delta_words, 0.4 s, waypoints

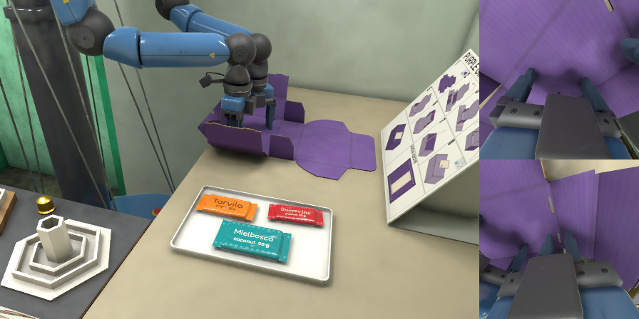R 3 443 803, -2 100 1, -29 0 -96, 25. L 54 468 917, 0 100 0, -95 0 -32, 93. Base. Camera 483, 2 54 84, 100 -4 0

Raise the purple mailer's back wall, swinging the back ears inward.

R right 27 up 18 near 9 tipright 1 open 1 L left 2 down 9 away 3 cw 1 open 1 B500500500
